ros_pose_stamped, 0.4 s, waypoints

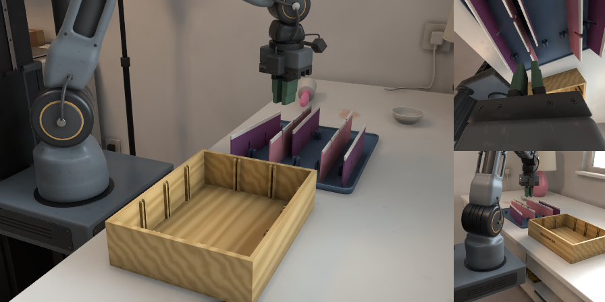R 411 268 150, 0 1 -100, 97 -26 0, 11. Base. Camera 716 -677 440, -39 84 -39, 91 42 0
pose: {position: {x: 0.4110, y: 0.2679, z: 0.1497}, orientation: {x: -0.794, y: -0.608, z: -0.005, w: 0.004}}
gripper: {position: 0.0107}
base: {forward: 0.0000, left: 0.0000, turn_left: 0.000}

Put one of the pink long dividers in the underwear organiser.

pose: {position: {x: 0.4120, y: 0.3328, z: 0.1185}, orientation: {x: -0.718, y: -0.696, z: -0.008, w: 0.002}}
base: {forward: 0.0000, left: 0.0000, turn_left: 0.001}
